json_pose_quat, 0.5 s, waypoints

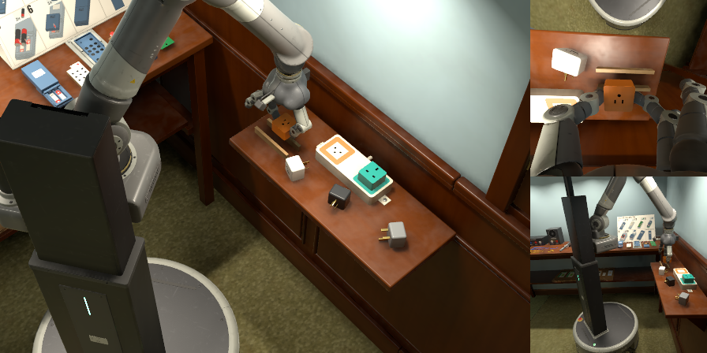R 382 -343 79, 2 2 -100, 60 80 3, 42, tips 0 -34 175, 30 107 170, 0 32 178, -30 107 171. Base. Camera -958 -581 1652, 59 13 -80, 22 -98 1
{"arm": {"position": [0.382, -0.343, 0.079], "rotation": [0.006, 0.314, 0.949, 0.012], "gripper": 0.042, "thumb": [0.000, -0.034, 0.175], "index": [0.030, 0.107, 0.170], "middle": [0.000, 0.032, 0.178], "ring": [-0.030, 0.107, 0.171]}, "base": [0.000, 0.000, 0.000]}

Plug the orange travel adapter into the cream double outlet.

{"arm": {"position": [0.360, -0.451, 0.102], "rotation": [0.007, 0.313, 0.949, 0.019], "gripper": 0.027, "thumb": [0.000, 0.004, 0.158], "index": [0.030, 0.100, 0.175], "middle": [0.000, -0.025, 0.146], "ring": [-0.030, 0.104, 0.172]}}
